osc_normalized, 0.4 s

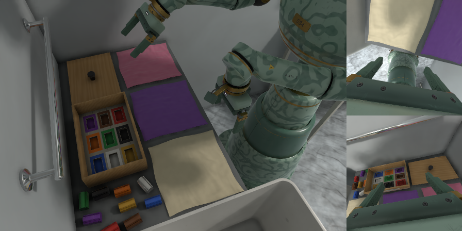R 552 -251 288, 76 -1 -65, 0 -100 1, 110. L 344 55 182, 0 0 -100, 0 -100 0, 110. Base. Camera 651 412 782, -21 -55 -81, -94 35 -1

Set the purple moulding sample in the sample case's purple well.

[0.001, -0.002, -0.001, 0.000, 0.000, 0.000, -1.00, -0.001, -0.001, 0.004, 0.000, 0.000, 0.000, -1.00, 0.323, -0.619, 0.000]
